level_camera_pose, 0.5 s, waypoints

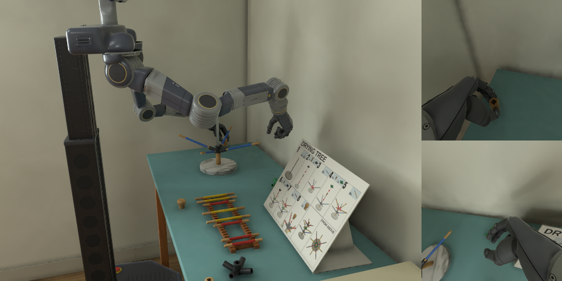R 241 460 1445, -44 77 46, 89 44 12, 18, tips 15 30 125, 24 64 126, 7 63 125, -10 40 66, -21 39 59. L 60 672 1990, 41 87 -29, -59 0 -81, 18, tips 15 -29 124, 23 -63 125, 7 -62 126, -10 -40 61, -21 -40 55. Base. Camera 718, -1 32 95, 100 3 0
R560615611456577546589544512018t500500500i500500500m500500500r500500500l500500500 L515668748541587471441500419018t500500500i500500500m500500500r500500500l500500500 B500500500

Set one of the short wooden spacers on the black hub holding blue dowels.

Rt499500500 L515660748541587471441500419004t500494499i500502499m500504498r500499498l500500498
